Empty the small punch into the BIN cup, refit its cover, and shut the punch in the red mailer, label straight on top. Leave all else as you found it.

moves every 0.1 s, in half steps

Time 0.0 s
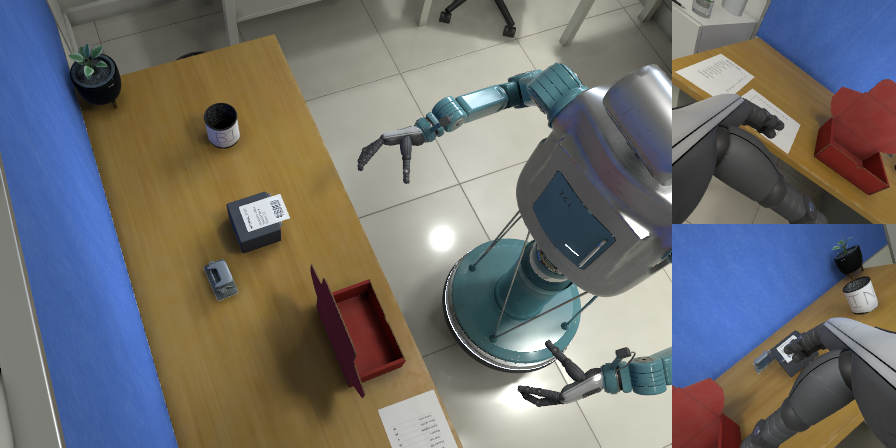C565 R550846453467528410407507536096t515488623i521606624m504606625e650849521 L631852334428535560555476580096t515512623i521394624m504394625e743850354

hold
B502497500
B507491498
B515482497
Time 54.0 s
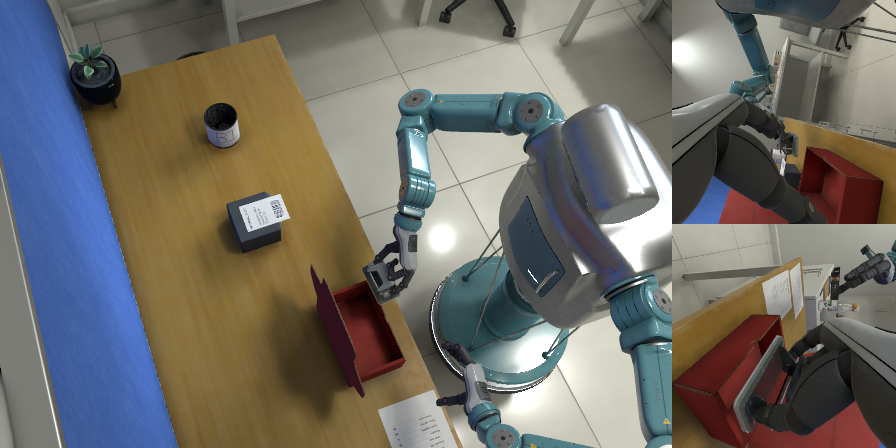C565 R548861392440576475540501408038t515517624i515595623m507545563e573840493 L578849329449579534482529406096t515512623i521397625m504394625e660792277

Rt504533491i504449492m500501498
Rt502526494i504456496m500501497
Rt499519497i504465499
Rt499515498i501476500m500501498
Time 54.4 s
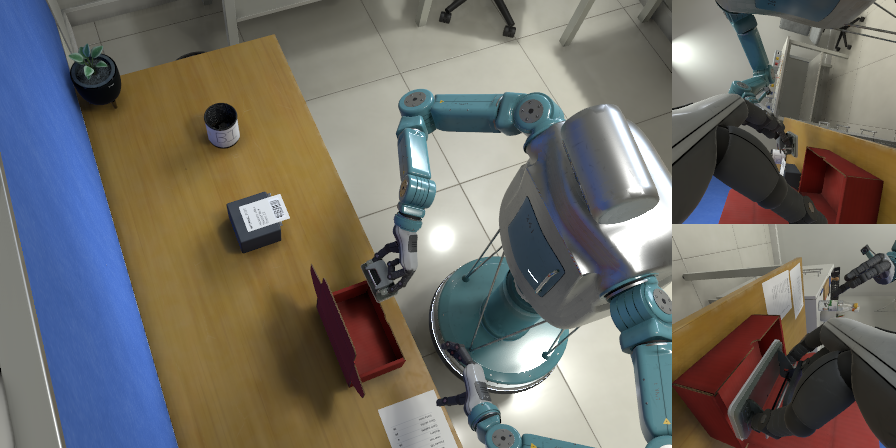C565 R548861392440576475540501408043t515509625i514588625m507546560e574840493 L579849329449579534482529406096t515512623i521397625m504394625e660792277

R496500493t500511499i501486500
R490502482t501524497i502479499m500499502
R478504462t502542490i504462493m500498504
R465506441t505559478i507444481
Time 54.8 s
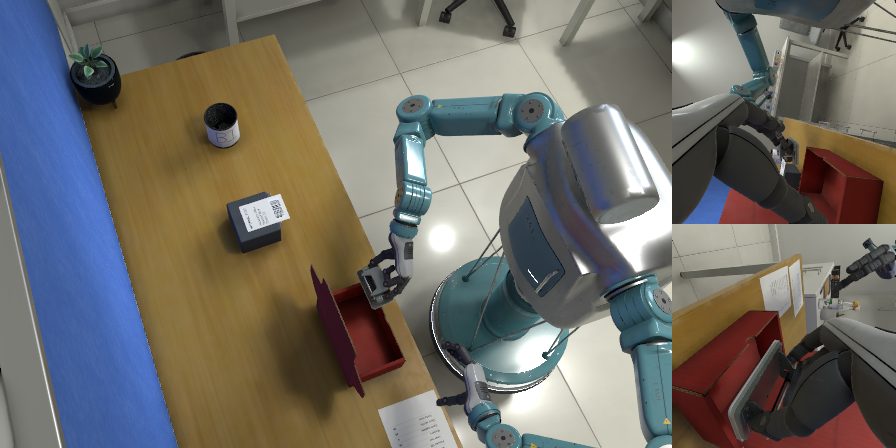C565 R544862386440576475540501408042t515509624i514588625m507545562e572841489 L579849329449579534482529406096t515512623i521397625m504394625e660792277

R456510425501500501500t507562474i509440477
R453510419t506560475i508440477
R454514423t505552480i507440480m500500499
R457522432t504542486i507443487m500501499
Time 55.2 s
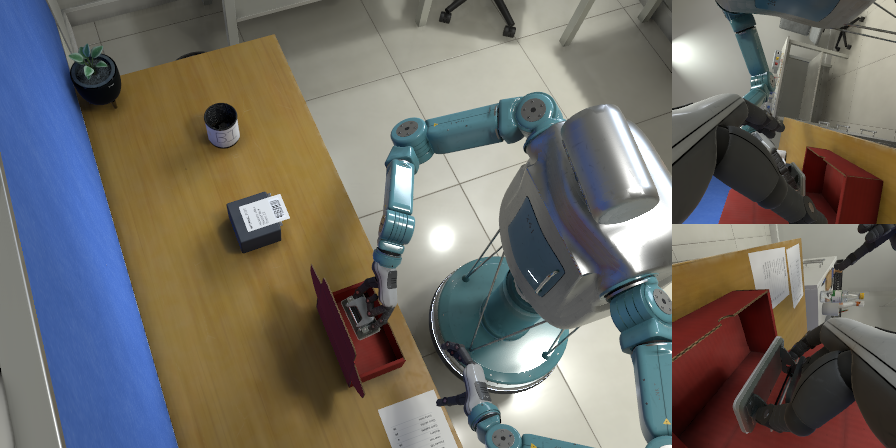C565 R536864371440576476540502408038t515516624i515595623m507545563e568841472 L579849329449579534482529406096t515512623i521397625m504394625e660792277

R471536450t503534491i504449492m500501498
R484552471t502527494i506457496m500501498
R494564489t500521496i505465498m500501498
R499572499t499516498i504476500m500501498
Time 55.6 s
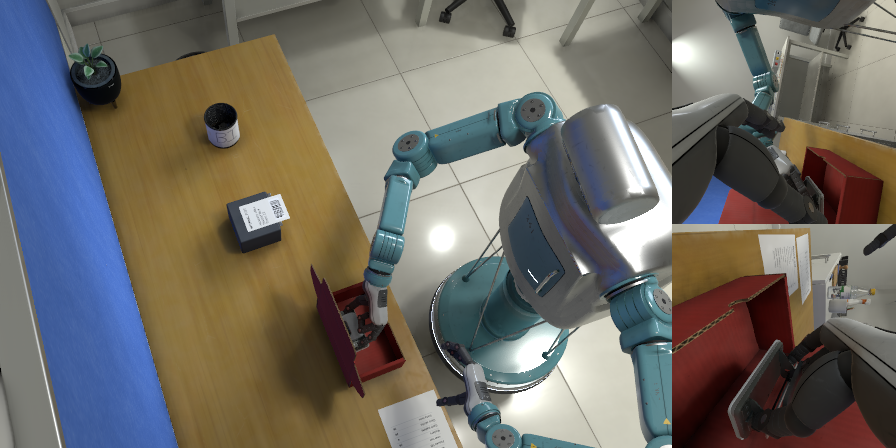C565 R531877364439576476540502408043t516509625i513589624m507546560e570843464 L579849329449579534482529406096t515512623i521397625m504394625e660792277

R500574500t499511499i503486500
R500572500t500522497i503479499m500499501
R501556501t502538492i503464494m500498504
R501536501t505555481i506447483
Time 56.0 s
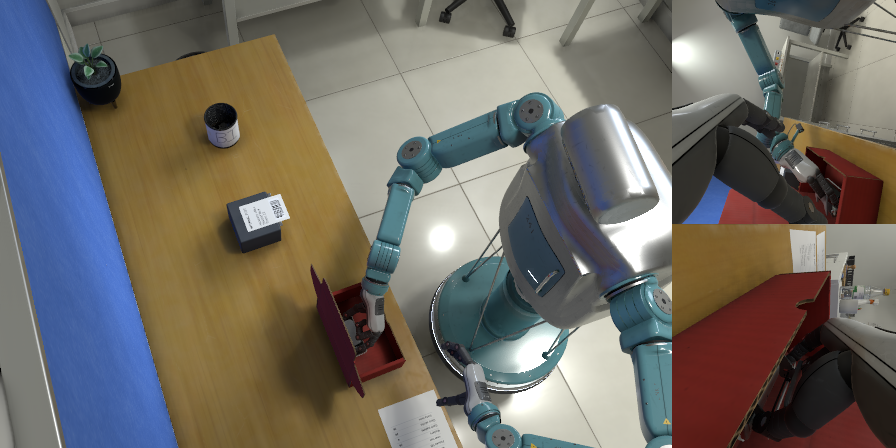C565 R531890364439576475540502408042t514509624i514588625m507545562e573849463 L579849329449579534482529406096t515512623i521397625m504394625e660792277

R500516500t507562475i508440477
R500510500t506556480i508445482
Rt502526496i503471498
Rt500499500i500492501m500500499
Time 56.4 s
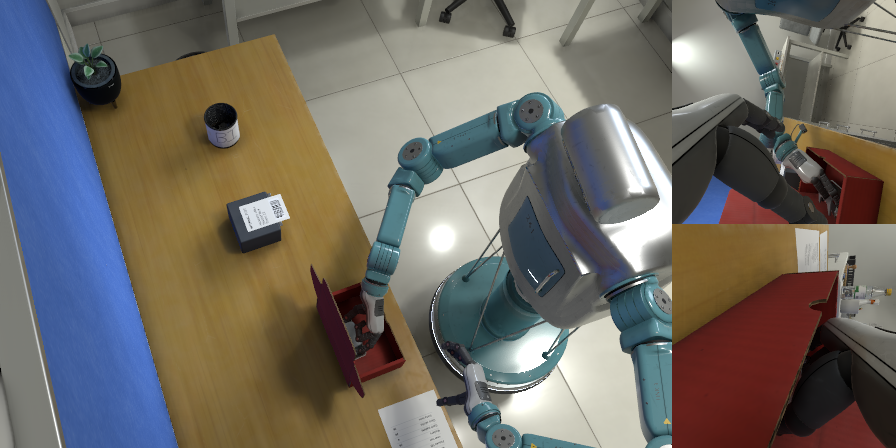C565 R531892364439575475540502408041t514512625i513592624m507545563e574850463 L579849329449579534482529406096t515512623i521397625m504394625e660792277

Ri501493501
Rt500501500i501495501
Rt501501500i501496501
Rt501500500i500499501
Rt501493499i501504500m500500501
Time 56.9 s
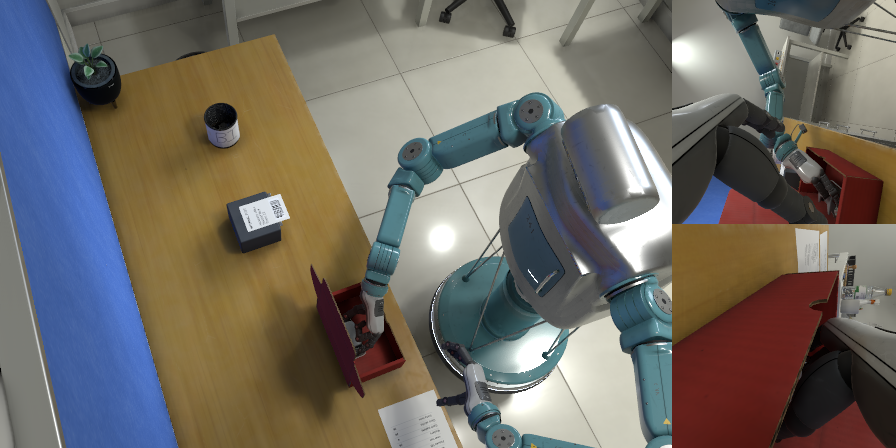C565 R531892364439576475540502408045t515508624i513592625m507545563e574850463 L579849329449579534482529406096t515512623i521397625m504394625e660792277

R499500501501500501500t501488499i502506500m500499506
Rt500491500i502506500m500499508
Rt500496501i501502501m500499507
Rt500500501i501500501m499500505
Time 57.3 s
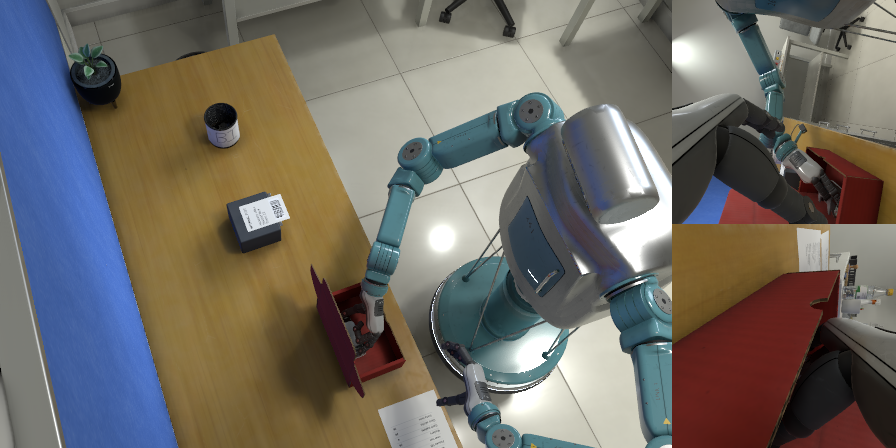C565 R531892364439575476540503408057t515498624i515598625m507543571e574850463 L579849329449579534482529406096t515512623i521397625m504394625e660792277

Rt500499500i501501500m499500504
Ri501502500
Rt500497500i500503500
R503496500t500497500i500504500
R507490501
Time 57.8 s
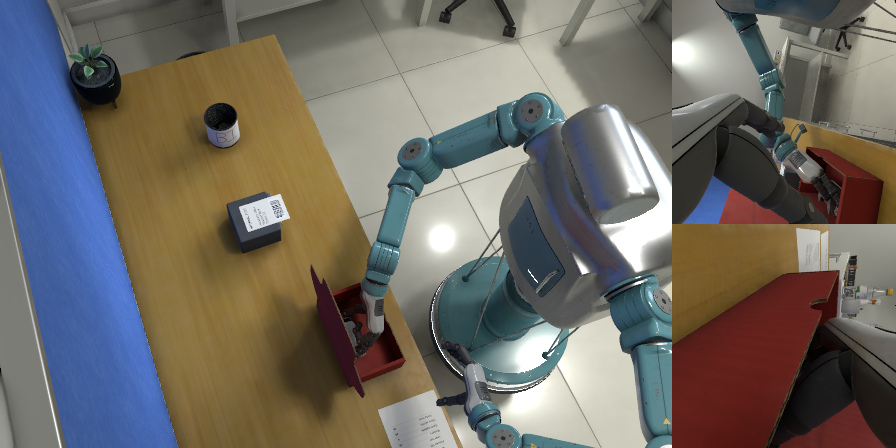C565 R531892364439575476540503408062t515495624i515601625m506543574e574850463 L579849329449579534482529406096t515512623i521397625m504394625e660792277

R514478505i500499500
R521466509i500498500
R524456512
R524450515
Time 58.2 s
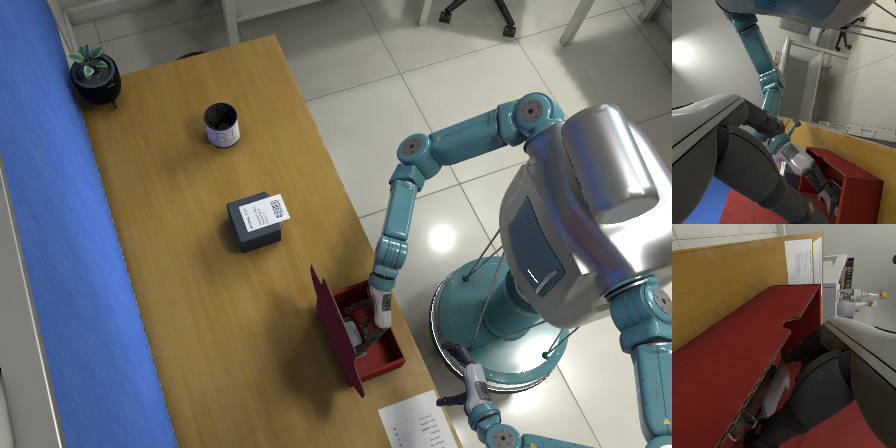C565 R536885366439575476540503408060t515494624i515596627m506543574e573849467 L579849329449579534482529406096t515512623i521397625m504394625e660792277

R522438524
R518424531
R512418536
R509422537
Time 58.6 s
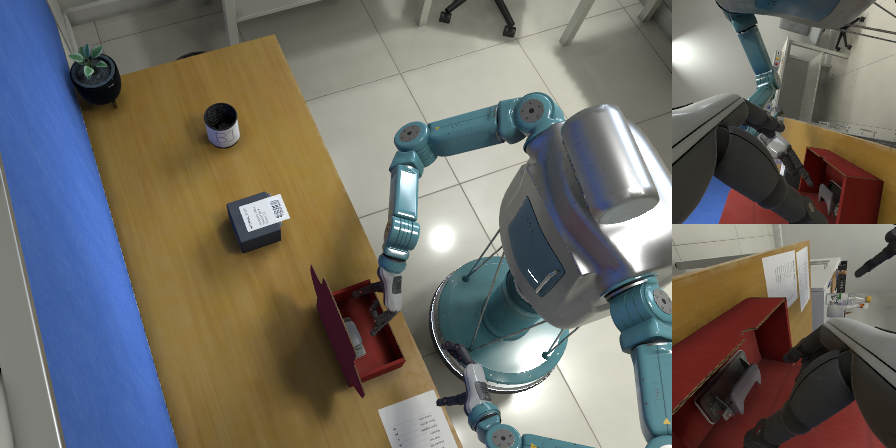C565 R540870372439575476540503408060t515494624i515595627m506543574e571845473 L579849329449579534482529406096t515512623i521397625m504394625e660792277

R505438530
R503460520
R503480508
R500494503
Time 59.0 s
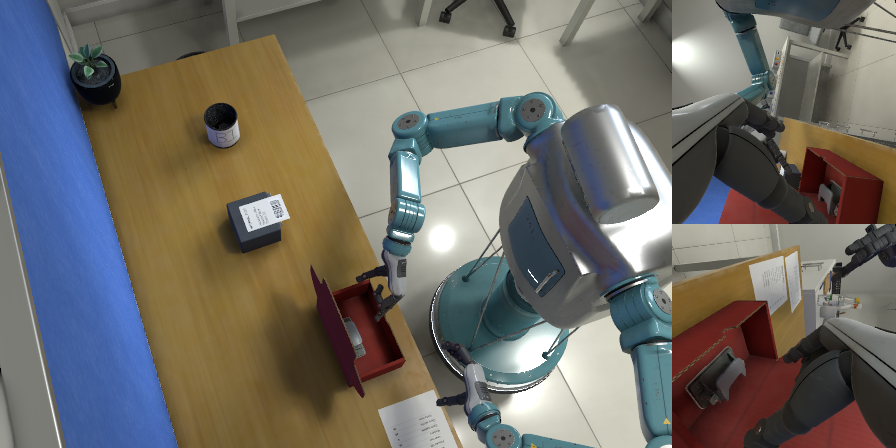C565 R541860376439575476540503408060t515494624i515595627m506543574e569841477 L579849329449579534482529406096t515512623i521397625m504394625e660792277

hold
R500500500
hold
L497498500
L487492502503498506500
L472482503503494514500
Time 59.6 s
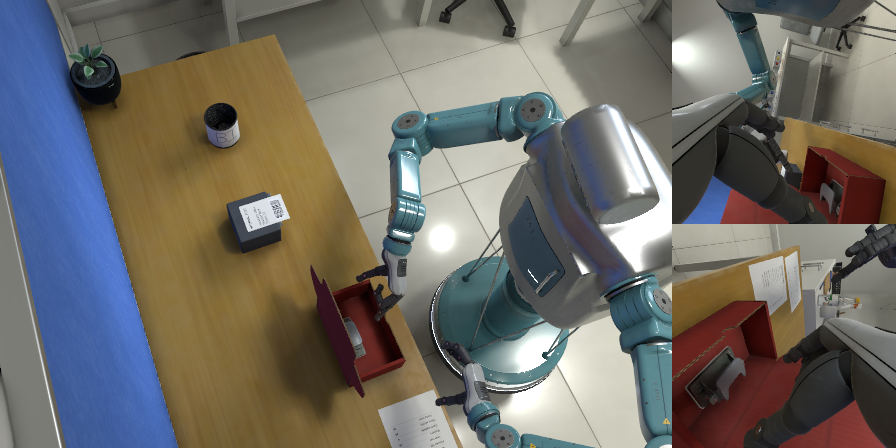C565 R541860377439575476540503408060t515494624i515595627m506543574e569841477 L577848330448578534482529406096t515512623i521397625m504394625e660792277

L453472505505490521500
L438460507508486527500e484498502
L425450503508480532500e486498503
L414440498505474538500e483502503
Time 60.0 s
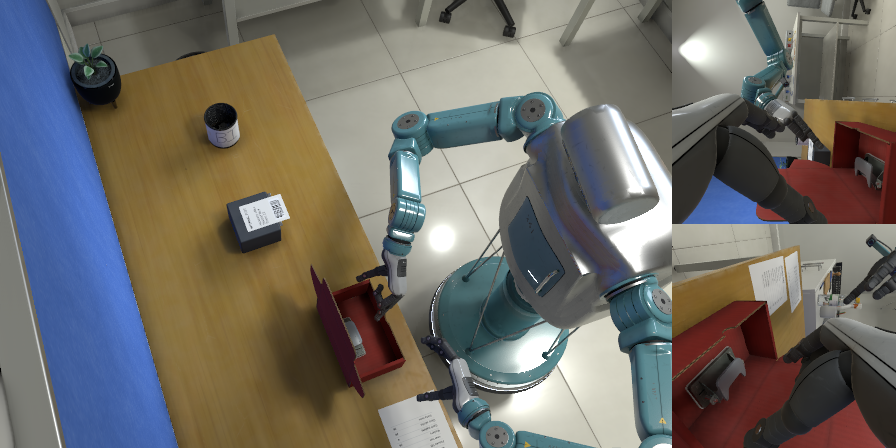C565 R541860377439575476540503408060t515494624i515595627m506543574e569841477 L564839330430565531486530406096t515512623i521397625m504394625e657792277

L405434489504468540500e480504503
L401430480504462540500e473506505
L402432470501456537500e473510505
L407440458498452528500e473512505
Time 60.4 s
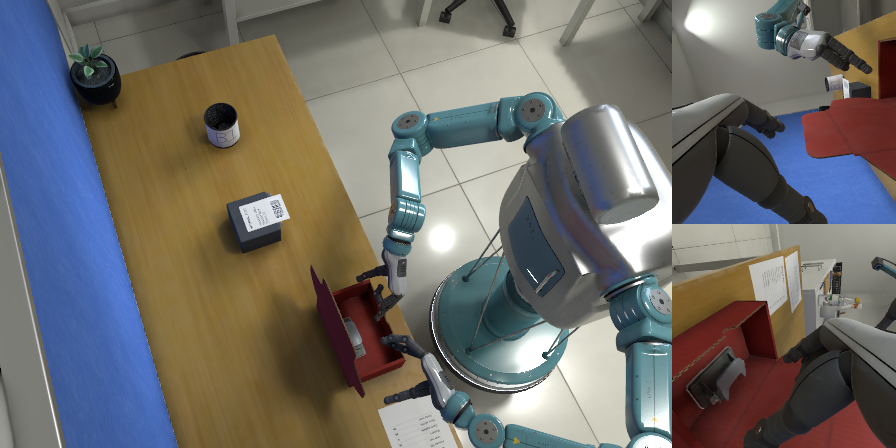C565 R541860377439575476540503408060t515494624i515595627m506543574e569841477 L542824326410541510503531405096t515512623i521397625m504394625e652793278

L417454451493450519500e469518506
L428472448489450506500
L444494452487456493500e466522509
L462514461487464479500e469524509
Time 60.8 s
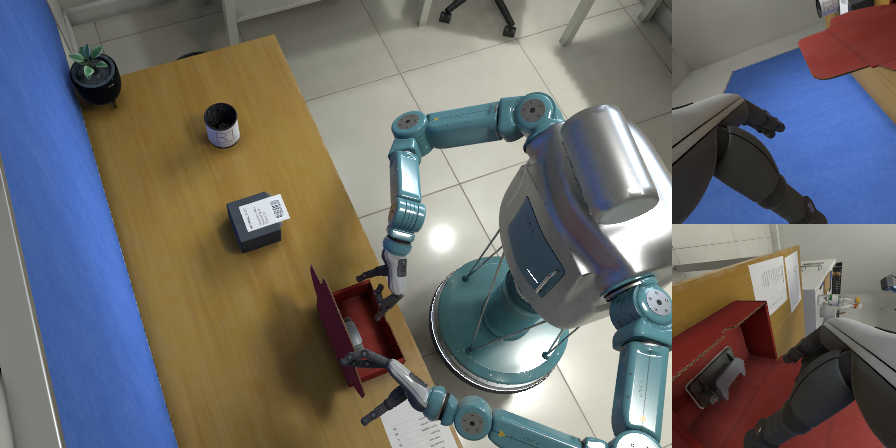C565 R541860377439575476540503408060t515494624i515595627m506543574e569841477 L526817314410536475535525410096t515512623i521397625m504394625e645796280

L484536473485474466500e472526509
L504550482489484459500e476528508
L522558483496496455500e485530505
L538560484502506452500e496530502
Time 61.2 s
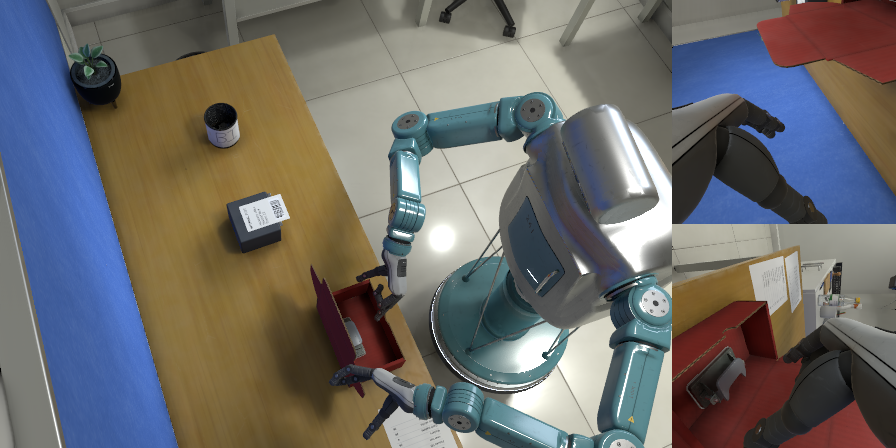C565 R541860377439575476540503408060t515494624i515595627m506543574e569841477 L527828308428557462550506414096t515512623i521397625m504394625e640802282

L549554495507516455500e503528500
L555542509513526460500e507526498
L557530518518534467500e504526498
L557516527519540474500e506524500
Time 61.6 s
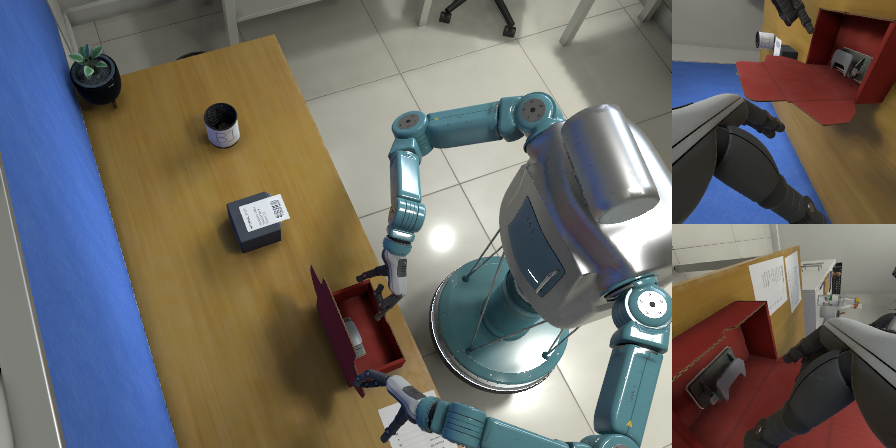C565 R541860377439575476540503408060t515494624i515595627m506543574e569841477 L539838310443579479534500406096t515512623i521397625m504394625e641808281

L556502531522542483500e506522500
L553490531522542491500e506520500
L547484529523540497500
L542478523524536501500
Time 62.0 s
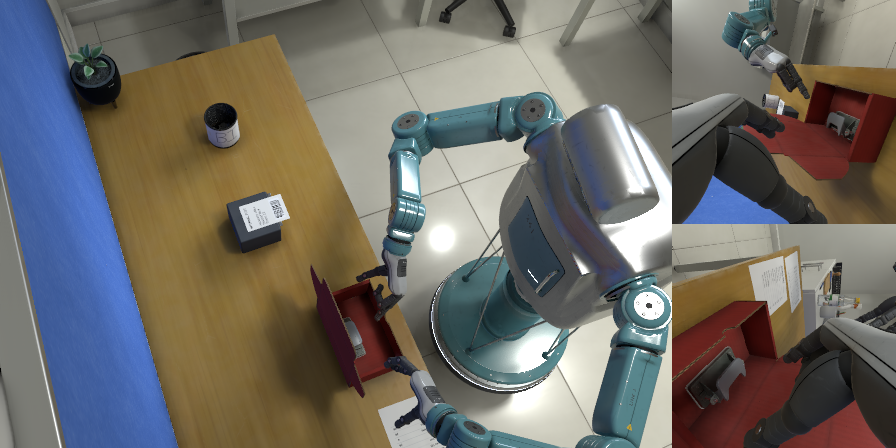C565 R541860377439575476540503408060t515494624i515595627m506543574e569841477 L551837318447585510504514401096t515512623i521397625m504394625e642812281

L536476518521530504500
L527478512517524505500
L520484511511518505500
L513490507509512503500
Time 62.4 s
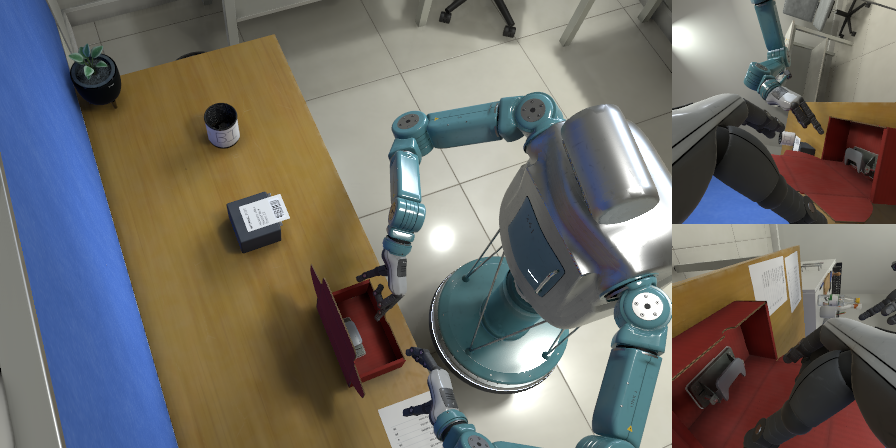C565 R541860377439575476540503408060t515494624i515595627m506543574e569841477 L557832322448580531485527405096t515512623i521397625m504394625e643814281

L506494503504506501500
hold
L500500500
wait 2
Rm500500501
Rt500498500i501506499m500501512
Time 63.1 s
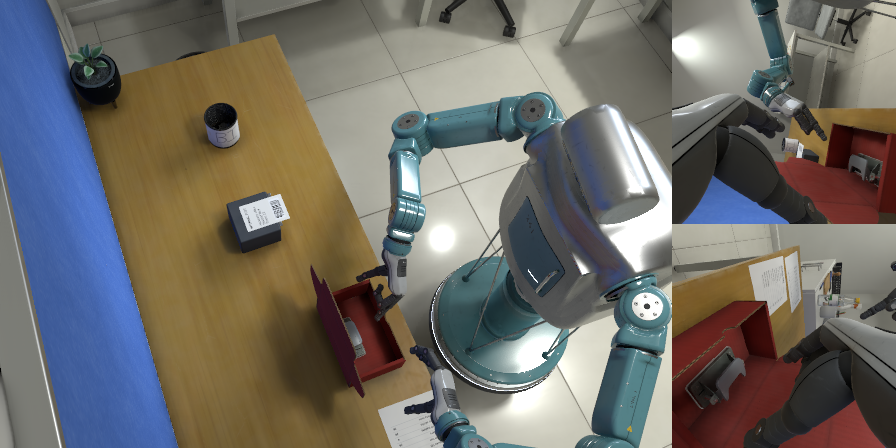C565 R541860377439575476540503408060t515494624i515595627m506543574e569841477 L558831323449579534482529406096t515512623i521397625m504394625e643814281

Rt500496499i504509498m499514535
Rt500495499i505509498m498537546
Rt501496499m499557535
Rm500542516
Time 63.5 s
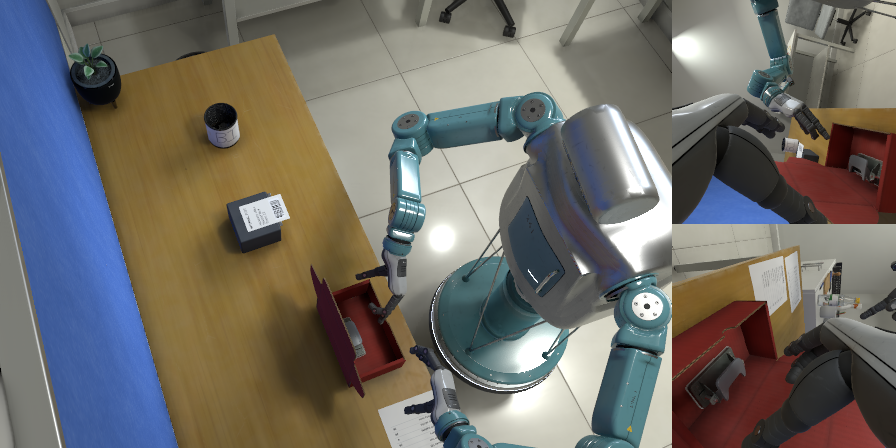C565 R541860377439575476540503408087t515489623i520604625m504578624e569841477 L558831322449579534482528406096t515512623i521397625m504394625e643814281

Rm500527502
Rt500499500m500512499
hold
R497498503499498499500t500503501i501498501m500500499 L499500501t500498500i500501500m500502500
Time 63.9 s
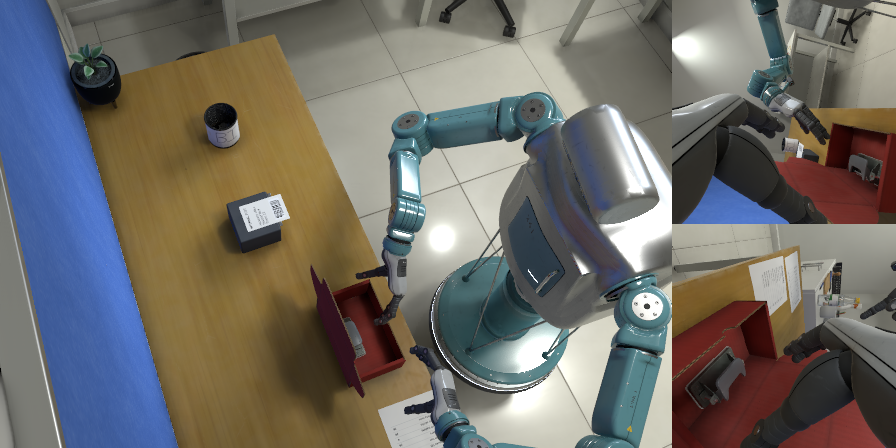C565 R541860377439575476540503408096t515488623i521604625m504606626e569841477 L558831322449579534482528406096t515512623i521397625m504394625e643814281

R492494506498494496500t500515504i500490503m500493501 L497502503t500490503i500506502m500505501
R483486512497490494500t500505501i500497500m500496500 L493504507t500496501i501501500m500505500
R476476519494482492500t500511502i500494501m500496500 L486508512t500493502i501499500m500502501
R471468525493478487500t500524502i500486502m500492500 L482512516t500488502i500503501m500502501
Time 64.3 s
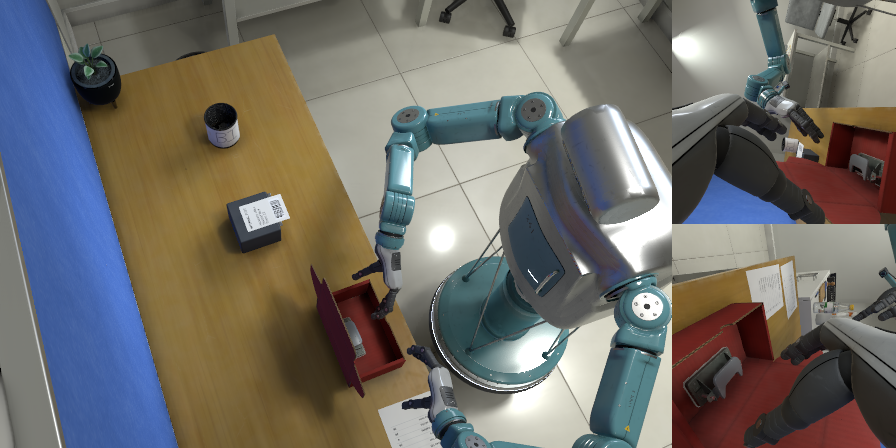C565 R538857379444577469547499412085t516498625i521595627m504600626e568838480 L556832324449579534482529406091t515506625i521400626m504398625e642815282

R467466526491476486500t500498499i500504498m500497500 L476516522t500498500i500502500m500504500
R465466525491476486500t500493498m500497500 L472518523t499500500i500502500m500502499
R467466526491474486500t500489498 L469518526t500507498i500496498m500499499
R468466525491474486500t500498499i501502498m500496500 L468518528t500501499i500501499m500504500
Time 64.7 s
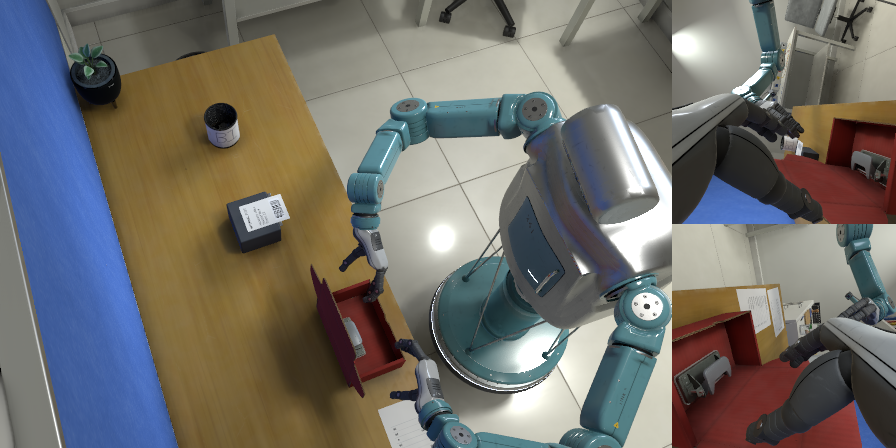C565 R531850384459580455562488422081t515499625i521594627m504595626e566833482 L551836329449579534482529406086t515502626i521402626m504400625e636817285

R468466525491474486500t500501499i501498498 L471518528t500500499
R467468523491476486500t500502499i500496498m500495499 L475516523t500494499i500504500m500505500
R467468523491476486500t500503500i500500499m500496500 L481514517500498500500t500497500i500504500m500505500
R474474519494480489500t500505500i500497500m500495500 L486510512t500497500i500504500m500505500
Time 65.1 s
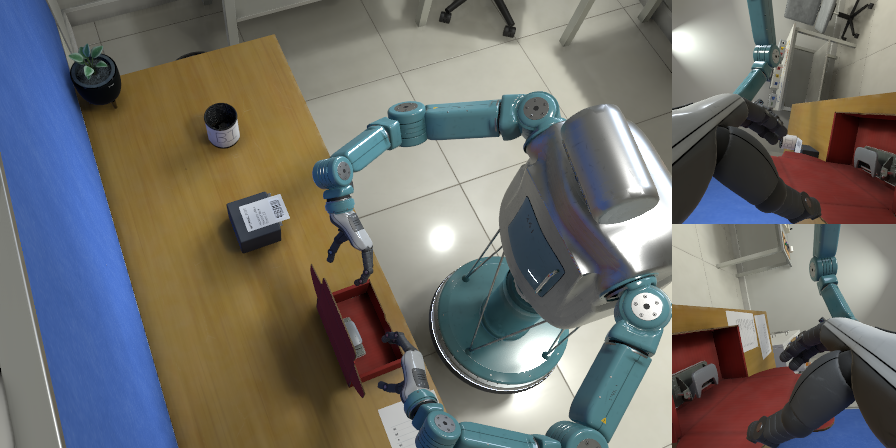C565 R524843389478580444573475436075t515501624i521592626m504590625e563829476 L545839334449579533483529406078t515499625i521406626m504406625e631819288

R483482512496486493500t500505500i500496500 L490506507t500496500i500504500m500505500
R490490507497494497500t500504500 L496502504t500497500i500504500m500505500
R494496503499498499500t500505500i500498500m500498500 Lt500497500i500504500m500504500
R499500501t501520499i500488500m500492499 L500500500t500499500i500501500m500501500
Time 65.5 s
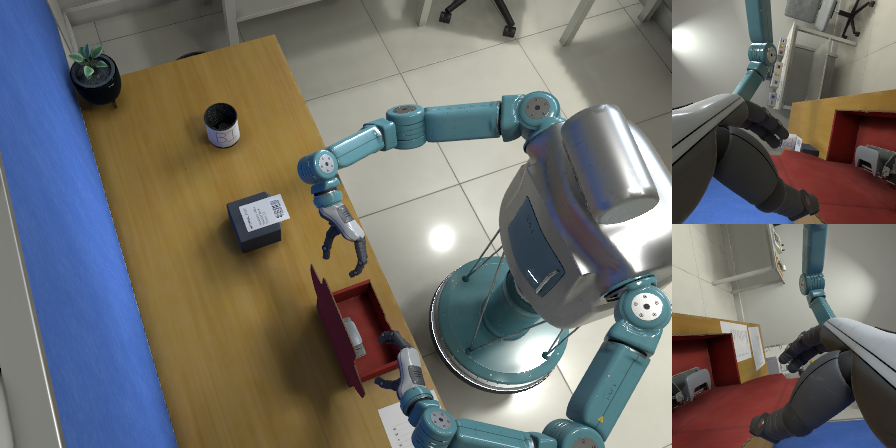C565 R522840391484579440576471442066t515506624i521588626m504587625e562826473 L544840335449579533483529406070t515496625i521411626m504412625e630819289

Rt500505500i500497500m500498500 Lt500492500i500505500m500502500
Rt499495500i500502500m500502500 Lt500499500i500501500m500501500
R496504496t499491500i500504500m500503500 L492502500t500499500i500501500
R484506488 L480504498t500495500i500504500m500504500
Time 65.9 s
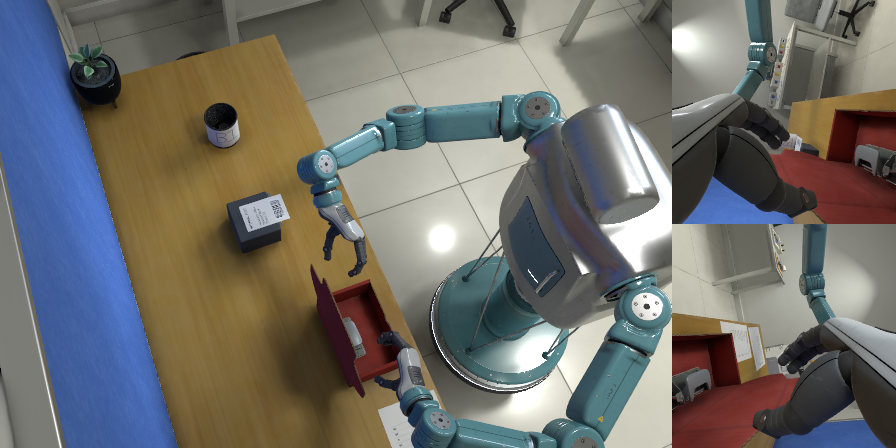C565 R522840390485579440576471442060t515510625i521585626m504585625e562826472 L543840335448579533483529406064t515492625i521414626m504414625e629819289

R467510477t500502500m500499500 L464510494t500499500i500502500m500502500
R453514469t500508500i500497500m500498500 L446514490e453490535
R454520467t500503500m500497500 L443520490t500496500i500503500m500503500e450490541
R465526475t500503500i500498500m500498500 L460526492t500501500i500501500m500501500e463498533
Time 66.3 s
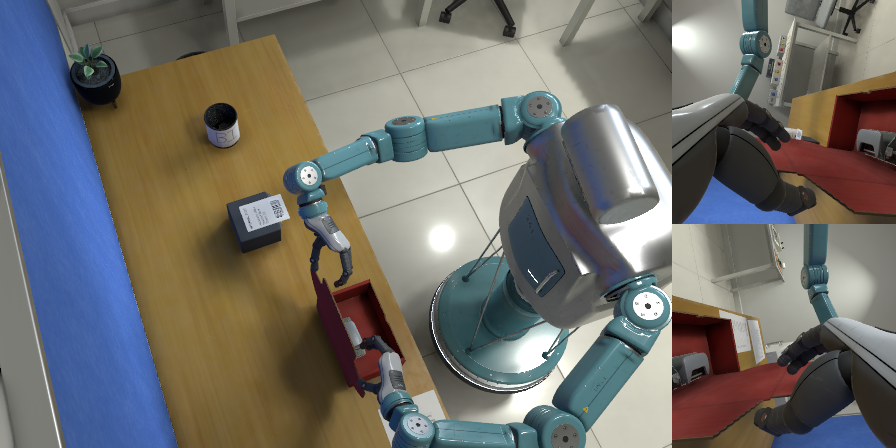C565 R515842385485579440576471443055t515513625i521584626m504584625e560819459 L535842333449579534483529406059t515491625i521416626m504416625e620818296

R480532486t500498500i500499500 L477532495t500496500i500503500m500502500e479508522
R490536493 L489536497t500499500i500501500e490510513
R494534497 L496534499t500496500i500503500m500502500
R497526500 L499526499t500501500i500499500m500501500
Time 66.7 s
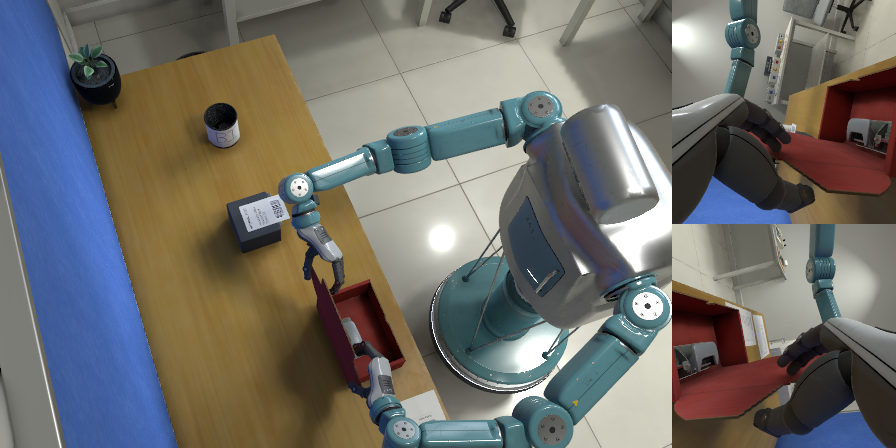C565 R511850382485579440576471442055t515512624i521582626m505582625e561816451 L530850333449579533483529406053t515487625i521419626m504418626e617820300

R500518500501506501500 L501516501500494500500
R503508500500514500500 L502508504500486500500m500499500
R507502501501520499500t500501500 L504502504499480499500t500498500i500502500m500501500
R509500503506520497500t500505500i500497500m500499500 L507500504498478496500t500493499i500505499m500503499
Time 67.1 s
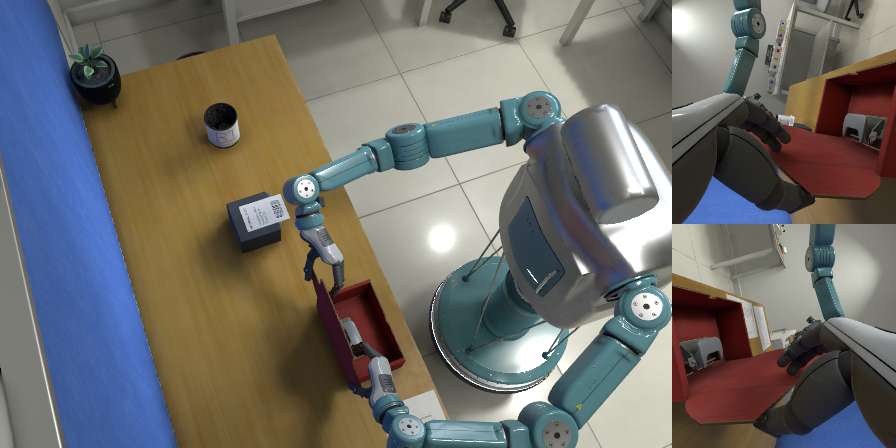C565 R511853382479579443571472436055t515512624i521582626m505582625e561824459 L530853333446579528491528404055t515488625i521419626m504418626e621822297

R509500503507522496500t501509499i500494499m500497500 L510500504500476492500t501488498i500508499m500505499
R510500504507526493500t501514498i500491499m500495499e505518552 L510500504498474490500t501486498i500508499m500506499
R511502503508532494500t501513498i500492499m500493499 L510500507497470489500t501488498i500507499m500507499
R514502500508534494500t502511498i500494499m499493499 L509502508497466489500t502491499i500506499m500507499
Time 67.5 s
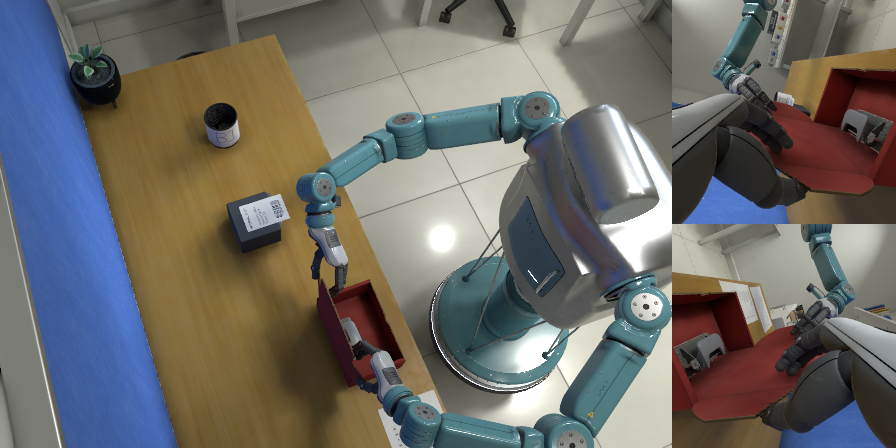C565 R513853383474583451559473424041t514521623i521575625m505581625e562828469 L532853333447583518509527404039t514478623i521427624m505421625e627822291

R514502497510536493500t502509499i500495500m499493500 L507502510497464489500t502492499i500505499m500507499
R513502495510536493500t502508499i500496500m499493500 L507502510497464489500t502492499i500504500
R510502496510536493500t503508499i500496500m500494500 L506502511497464489500t502492499i500503500m499506500e508464486
R508502494510538493500t503509498i500496499m500494499 L503502511498462487500t503492499i500503500m499505500
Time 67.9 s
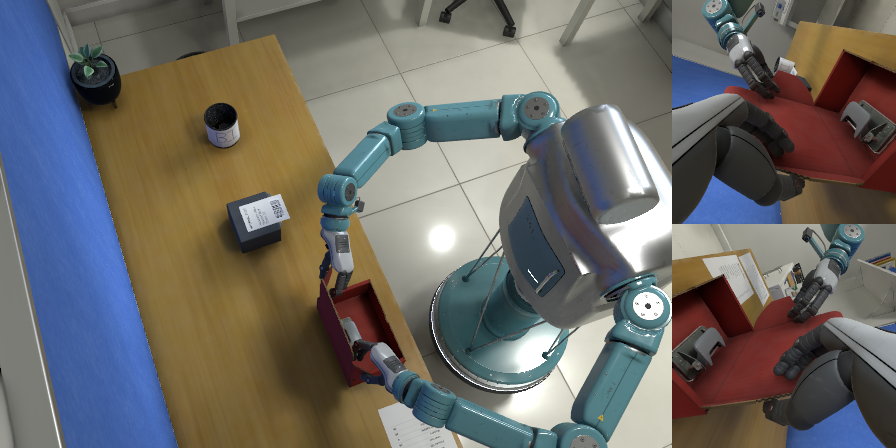C565 R515853383466588467533478408028t513527623i521568624m505573625e563829476 L534853335452588501538522410026t513472623i521434624m505428624e631816288

R508502494510540493500t503509499i500496500m500494500 L502502513498460487500t503492499i500504500m499505500
R508502491510540490500i500497500 L500502511500460486500t503493499i500504500m500504500
R508502491510534490500t503507499i500497500m499496500 L500502511500466486500t503493499i500504500m500504500
R510502490511520488500t503507498i500496499m499496499 L500502511498480484500t503493499i500503500m500504500
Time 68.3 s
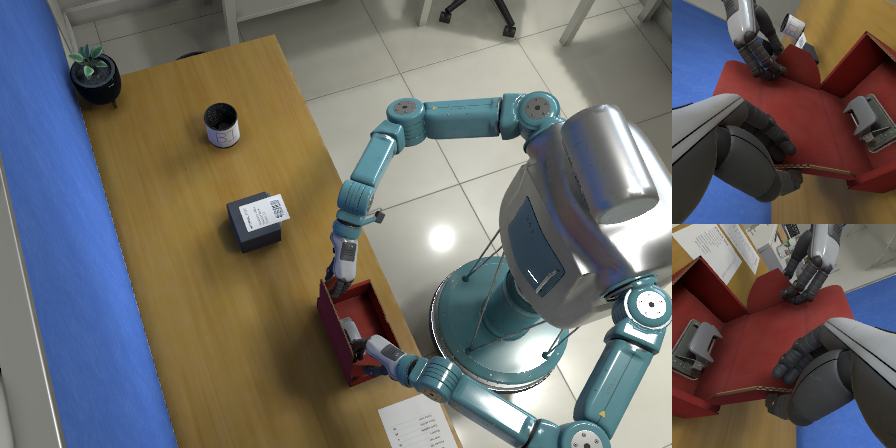C565 R517854382464592483505484401018t513533623i521563624m505567624e562827476 L535854337462592488563516424016t513467623i521438624m505434624e629810288

R510504490512506490500t503507498i500496499 L500502514498492484500t503493498i500503499m500504500
R510502490512496490500t503507499m500498500 L500504514497502483500t503493498i500503499m500503500
R510502490512492490500i500498500m500499501 L502502513497508483500t503493499i500503500m500502500
R508502491512490490500t502506499m500499501 L502500510498510484500t502494499
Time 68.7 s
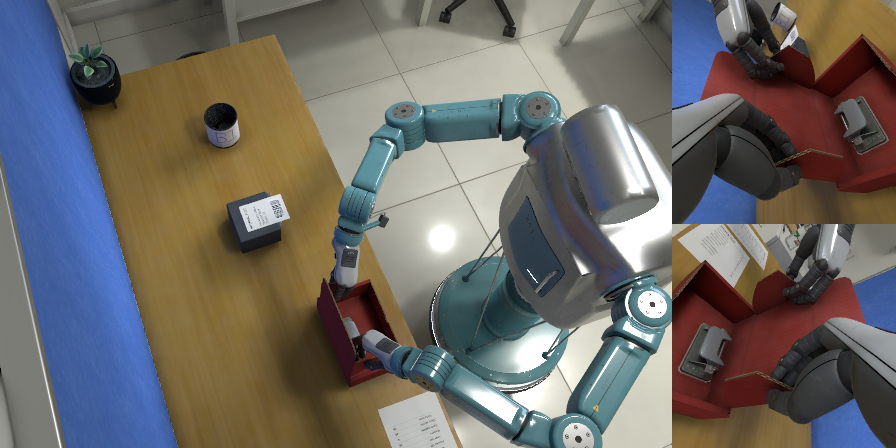C565 R519854381470595492504493400010t514536622i521559623m504563624e561824471 L535855339473595485565507424008t514464622i521442623m505438624e624808291

R506502494511488491500t502506499i500498500m500498500 L500500508500512486500t502494499i500502500m500502500
R503500497510488493500t502506499i500497500m500498500 L500502506498512487500t502493498i500503499m500503500
R501500499508490494500t502506499m500498500 L500500503497510492500
Rt501506498i500498499m500498500 Li500502500m500502500
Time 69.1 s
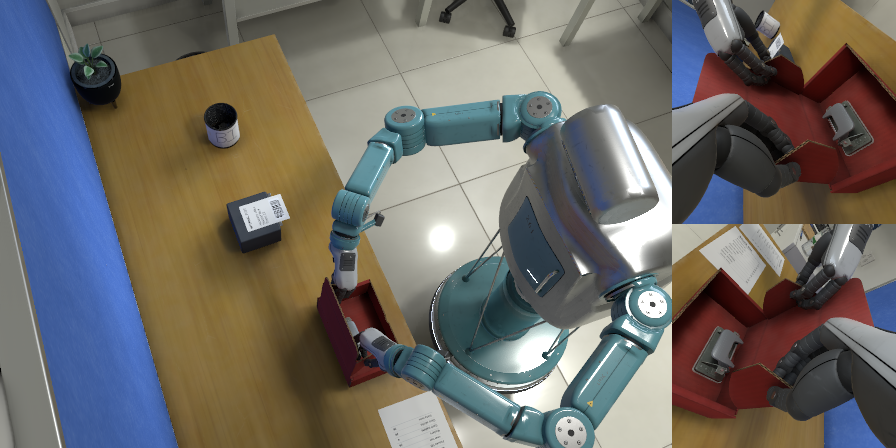C565 R520855381475597497511500401005t515539622i521557623m504561624e560821467 L536855340480597485559500419003t515461622i521445623m505441624e621808293

Rt501507498i500498499m500497500 L500500503501502499500t502494499
R503500497499498499500i500498500 Li500502500m500501500
Lm500502500
Ri500498500m500499500 Lt501493498i500503499
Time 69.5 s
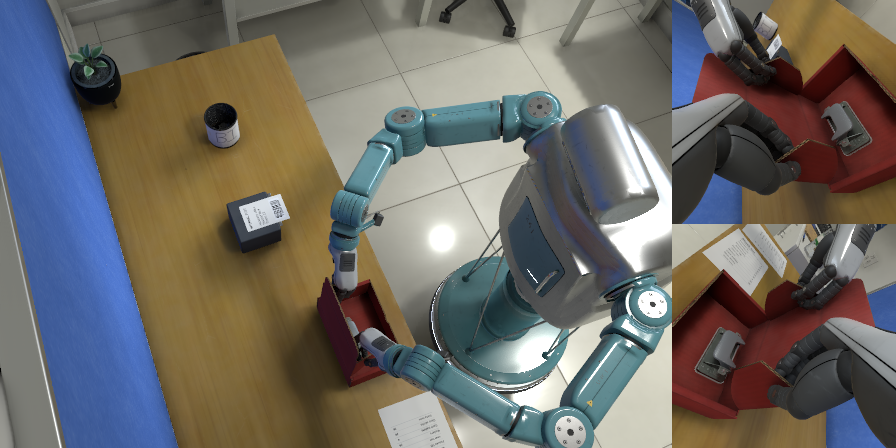C565 R520855381476597497512500401002t515540622i521555623m504558624e560821466 L536855340480597485559500419001t515460623i521446623m505443624e621808293

R501500499t501507498i500497499m500499500 Lm500502500
R503500500499498501500 L502500504501502501500i500504499
R506502500497498503500m500499500 L504502504500502503500t501492497
R511506503496500510500m500499500 L510504507496500510500m500501499
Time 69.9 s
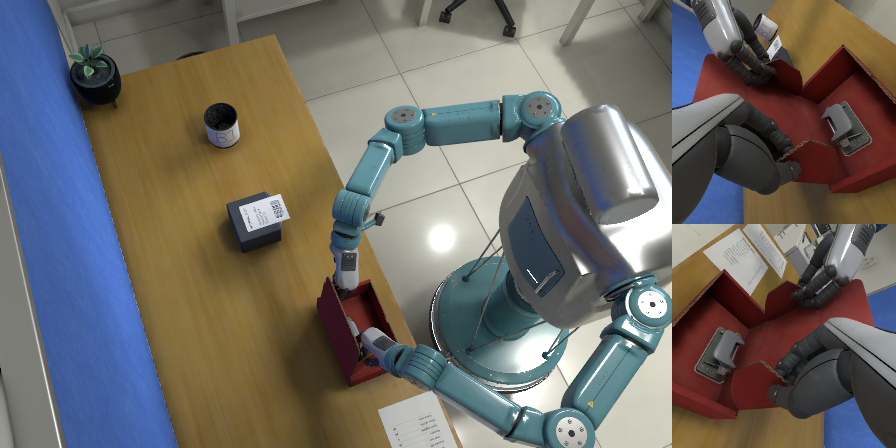C565 R520855381473596496512500401001t515540622i521555623m504557624e560822467 L536855340478596484558500419000t515460623i521446624m505444624e622808293

R520508505493500519500t502508498 L517508508493500519500
R527514509489498526500i499497499m500499500 L526514511491502527500m500501500
R533520512488494530500 L531520513488504530500t502492498
R534524513488492533500i500496499e520528558 L534524513487508531500
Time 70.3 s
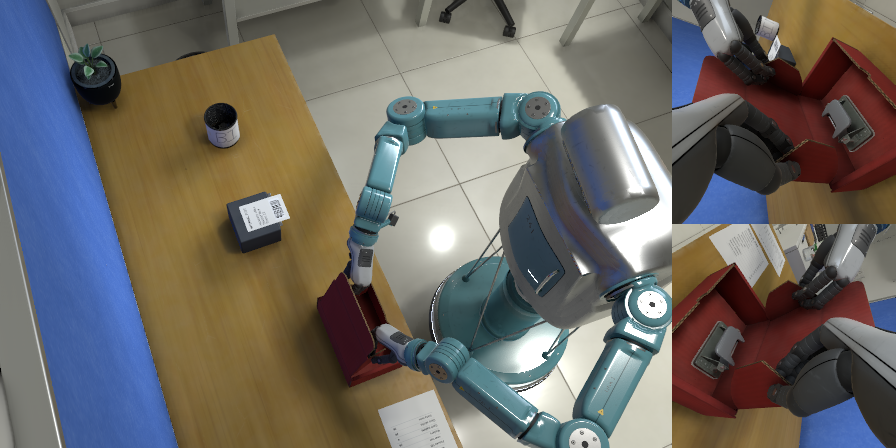C565 R525857383454588489515495401000t515541623i520555624m504556624e562827477 L541857342459588477556505418000t515460623i521446624m505445624e628810288

R531528513489490534500i500495499m500499500 L533528512485510533500
R529532513489490534500 L530532509484510534500t502491497i499504499
R527534512491490536500t501508497 L528534508482508533500i499505499m500501500
R524536512491492536500t501509497m500499499 L526536508482508533500
